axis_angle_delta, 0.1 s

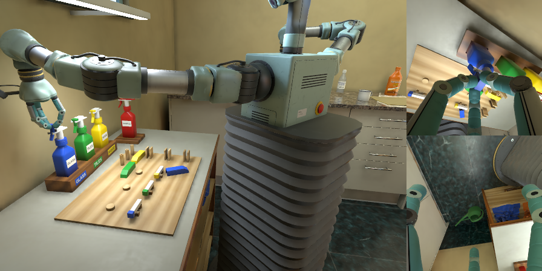R 306 -388 312, 0 0 -100, 0 100 0, 142, tips 0 -82 147, 71 41 147, -71 41 147. L 435 671 238, 10 -9 -99, 97 23 7, 9, tips 0 18 146, 2 -1 144, -15 -8 145. Base. Camera -438 737 494, 73 -59 -36, -62 -78 2

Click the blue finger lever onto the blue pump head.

right position: 0.0 0.0 0.0
left position: 0.0 0.1 -1.6; rotation: -0.16 0.60 -0.78 0.6; gripper: 0.0; thumb: 0.0 -1.3 -0.6; index: -0.6 0.3 -0.4; middle: 1.3 1.4 -0.9
base: 0.0 0.0 0.0
